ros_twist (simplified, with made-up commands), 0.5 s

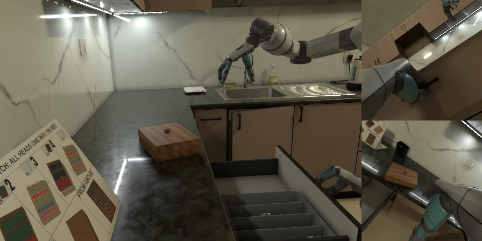R 678 -331 1066, 0 0 -100, 100 0 0, 119, tips 21 -14 152, 30 130 154, 6 130 154. L 482 113 713, 86 1 -50, -50 0 -86, 0, tips 22 -50 152, 33 -67 154, 9 -64 153. Base. Camera 993 1082 1284, -3 -96 -28, -100 4 -4

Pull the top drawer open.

right_twist: {linear: {x: 0.000, y: 0.000, z: 0.000}, angular: {x: 0.00, y: 0.00, z: 0.00}}
right_gripper: {position: 0.119}
right_thumb: {thumb_x: 0.000, thumb_y: 0.000, thumb_z: 0.000}
right_index: {index_x: 0.000, index_y: 0.000, index_z: 0.000}
right_middle: {middle_x: 0.000, middle_y: 0.000, middle_z: 0.000}
left_twist: {linear: {x: -0.124, y: 0.000, z: -0.001}, angular: {x: 0.00, y: 0.00, z: 0.00}}
left_gripper: {position: 0.000}
left_thumb: {thumb_x: 0.000, thumb_y: 0.000, thumb_z: 0.000}
left_index: {index_x: 0.000, index_y: 0.003, index_z: 0.000}
left_middle: {middle_x: -0.002, middle_y: 0.004, middle_z: -0.003}
cmd_vel: {linear: {x: 0.000, y: 0.000}, angular: {z: 0.000}}
